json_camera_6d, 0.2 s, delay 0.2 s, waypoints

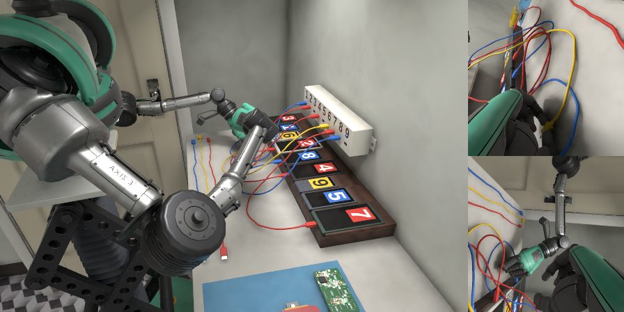R 60 -75 895, 46 10 88, -79 -41 46, 11, tips 15 28 125, 15 65 125, 6 44 74, -10 40 66, -22 39 59. L 62 -25 1116, 46 65 60, -39 -46 80, 2, tips 18 -34 106, 18 -58 108, 6 -44 67, -10 -42 60, -22 -41 54. Base. Camera 1418, -6 -85 -52
{"right": {"position": [0.060, -0.075, 0.895], "rotation": [-0.404, 0.908, 0.111, -0.789, -0.407, 0.460], "gripper": 0.011, "thumb": [0.015, 0.028, 0.125], "index": [0.015, 0.065, 0.125], "middle": [0.006, 0.044, 0.074], "ring": [-0.010, 0.040, 0.066], "little": [-0.022, 0.039, 0.059]}, "left": {"position": [0.062, -0.025, 1.116], "rotation": [-0.799, 0.600, -0.039, -0.387, -0.463, 0.798], "gripper": 0.002, "thumb": [0.018, -0.034, 0.106], "index": [0.018, -0.058, 0.108], "middle": [0.006, -0.044, 0.067], "ring": [-0.010, -0.042, 0.060], "little": [-0.022, -0.041, 0.054]}, "base": [0.000, 0.000, 0.000]}

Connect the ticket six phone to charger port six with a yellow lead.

{"right": {"position": [0.060, -0.075, 0.895], "rotation": [-0.404, 0.908, 0.111, -0.789, -0.407, 0.460], "gripper": 0.012, "thumb": [0.015, 0.028, 0.124], "index": [0.015, 0.066, 0.125], "middle": [0.006, 0.043, 0.073], "ring": [-0.010, 0.041, 0.065], "little": [-0.021, 0.039, 0.059]}, "left": {"position": [0.063, -0.025, 1.116], "rotation": [-0.799, 0.600, -0.039, -0.387, -0.463, 0.798], "gripper": 0.009, "thumb": [0.018, -0.030, 0.107], "index": [0.017, -0.064, 0.108], "middle": [0.006, -0.043, 0.075], "ring": [-0.010, -0.039, 0.065], "little": [-0.022, -0.040, 0.058]}, "base": [0.000, 0.001, 0.000]}
